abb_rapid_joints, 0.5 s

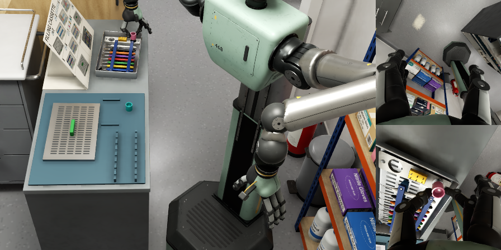R joints 51 113 -130 82 -16 22 -98, -30 -733 58, -3 1 -100, -97 23 3, 22, tips 0 -21 145, 23 78 145, 0 18 146, -23 78 145. L joints -20 124 19 121 -70 25 -133, 422 397 351, 0 0 -100, 0 -100 0, 126, tips 0 76 145, 23 -74 147, 0 -74 147, -23 -74 147. Torso joints 915. Base. Camera 1143 795 1487, -50 -47 -73, -74 67 6
T_ROB_R: MoveAbsJ [51.2,113.0,-130.0,82.5,-16.1,21.6,-97.6], vmax, fine, tool0;
T_ROB_R: g_MoveTo 21.6;
T_ROB_R: Set_thumb [0.0,-20.9,144.6];
T_ROB_R: Set_index [23.0,78.1,144.8];
T_ROB_R: Set_middle [0.0,18.4,146.2];
T_ROB_R: Set_ring [-23.0,78.0,144.7];
T_ROB_L: MoveAbsJ [-19.6,123.6,19.5,120.5,-69.9,25.0,-133.5], vmax, fine, tool0;
T_ROB_L: g_MoveTo 126.1;
T_ROB_L: Set_thumb [0.0,75.7,144.9];
T_ROB_L: Set_index [23.0,-74.1,146.5];
T_ROB_L: Set_middle [0.0,-74.1,146.5];
T_ROB_L: Set_ring [-23.0,-74.1,146.5];
Set_torso [914.8];
Set_base [0.0,0.0,0.0];

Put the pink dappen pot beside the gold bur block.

T_ROB_R: MoveAbsJ [54.5,109.0,-136.4,79.5,-12.5,21.4,-95.1], vmax, fine, tool0;
T_ROB_R: g_MoveTo 6.8;
T_ROB_R: Set_thumb [0.0,-9.2,140.4];
T_ROB_R: Set_index [23.0,77.8,145.0];
T_ROB_R: Set_middle [0.0,0.7,139.0];
T_ROB_R: Set_ring [-23.0,78.1,144.7];
